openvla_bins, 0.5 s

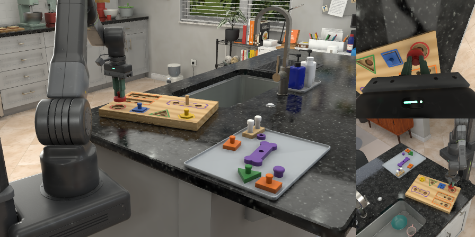R -234 -101 1511, 1 94 35, -83 -19 52, 18. Base. Camera 531, -1 -94 -35

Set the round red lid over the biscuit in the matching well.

120 142 139 128 128 128 1 128 128 128
